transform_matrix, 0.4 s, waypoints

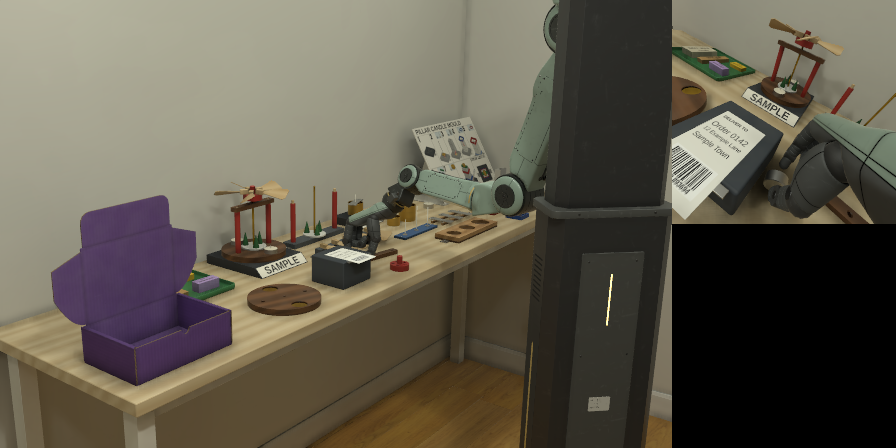R 482 409 41, -21 16 -97, 60 80 0, 15, tips 19 32 149, 21 80 150, 8 52 90, -13 48 79. Base. Camera -1646 726 735, 96 -11 -27, -12 -99 0
matrix: -0.776 0.595 -0.209 0.482 0.574 0.803 0.158 0.409 0.262 0.002 -0.965 0.041; gripper: 0.015; thumb: 0.019 0.032 0.149; index: 0.021 0.080 0.150; middle: 0.008 0.052 0.090; ring: -0.013 0.048 0.079
base: 0.000 0.000 0.000

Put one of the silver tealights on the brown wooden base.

matrix: -0.776 0.595 -0.208 0.481 0.574 0.804 0.158 0.409 0.262 0.003 -0.965 0.038; thumb: 0.019 0.033 0.149; index: 0.020 0.080 0.150; ring: -0.013 0.048 0.080
